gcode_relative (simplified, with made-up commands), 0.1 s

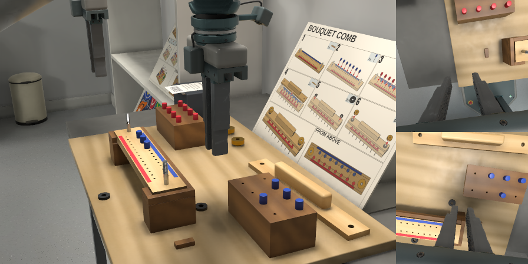R 560 -245 144, -1 0 -100, -2 -100 0, 18. L 461 204 184, 0 0 -100, -2 -100 0, 42. Camera 273 -921 441, 33 88 -35, 93 -37 -3

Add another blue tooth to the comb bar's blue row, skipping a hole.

T1 G91 G1 X8.1 Y-21.1 Z-8.0
